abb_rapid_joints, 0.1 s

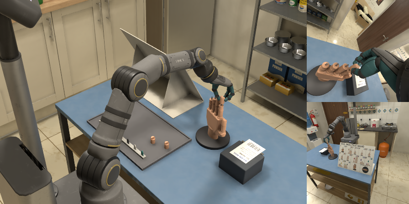R joints -18 31 -11 75 -29 50 64, 624 27 228, 5 0 -100, 77 -63 4, 10, tips 13 29 103, 20 51 105, 5 53 105. Torso joints 574. Base. Camera -356 -737 1111, 52 61 -59, 76 -65 0
MoveAbsJ [-17.7,31.5,-11.0,74.5,-28.9,49.6,63.6], vmax, fine, tool0;
g_MoveTo 10.2;
Set_thumb [12.6,29.1,103.3];
Set_index [19.9,51.0,104.8];
Set_middle [4.8,52.7,104.7];
Set_torso [574.5];
Set_base [0.0,0.0,0.0];

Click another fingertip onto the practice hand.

MoveAbsJ [-17.8,31.6,-11.1,75.1,-29.1,49.0,64.0], vmax, fine, tool0;
g_MoveTo 0.0;
Set_thumb [14.9,48.7,94.7];
Set_index [17.9,40.2,101.2];
Set_middle [5.2,42.7,100.6];
Set_base [0.1,0.0,0.0];
